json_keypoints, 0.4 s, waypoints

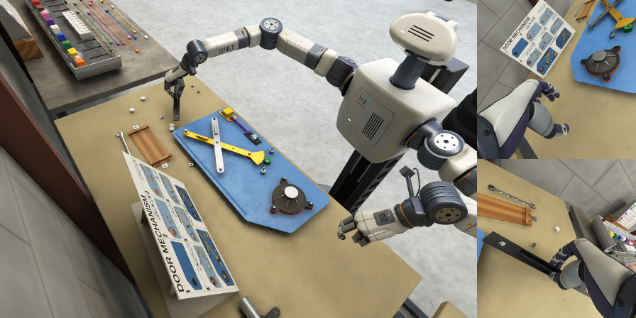R 657 -573 81, 1 1 -100, 93 -36 1, 8, tips 15 34 124, 24 57 126, 7 58 124, -10 43 56, -22 42 51. L 421 300 161, 0 0 -100, -91 42 0, 60, tips 15 -9 125, 24 -85 125, 6 -84 125, -10 -40 66, -22 -39 59. Base. Camera 879 407 826, -32 -55 -77, -89 44 6
{"right": {"points": [655.3, -574.1, 200.8, 643.8, -567.7, 80.7, 670.3, -578.0, 81.0], "thumb": [14.9, 34.1, 124.2], "index": [23.6, 57.0, 125.6], "middle": [6.7, 58.0, 124.2], "ring": [-10.1, 42.7, 56.1], "little": [-21.7, 41.6, 50.7]}, "left": {"points": [421.3, 300.1, 281.5, 384.6, 316.7, 161.5, 457.5, 282.5, 161.4], "thumb": [15.0, -9.1, 124.5], "index": [23.7, -84.7, 125.5], "middle": [6.1, -84.5, 125.2], "ring": [-9.7, -40.4, 65.6], "little": [-21.5, -39.3, 59.4]}, "base": [0.0, 0.0, 0.000]}

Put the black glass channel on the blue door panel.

{"right": {"points": [599.1, -582.3, 251.7, 591.5, -578.2, 131.6, 610.6, -584.1, 131.9], "thumb": [19.1, 57.1, 115.1], "index": [21.1, 44.7, 120.5], "middle": [5.7, 49.0, 120.2], "ring": [-10.5, 42.2, 55.9], "little": [-21.0, 40.8, 51.1]}, "left": {"points": [420.5, 300.7, 281.3, 383.8, 317.2, 161.3, 456.7, 283.1, 161.3], "thumb": [15.0, -9.2, 124.5], "index": [23.6, -84.6, 125.5], "ring": [-9.7, -40.4, 65.7], "little": [-21.3, -39.3, 59.4]}}
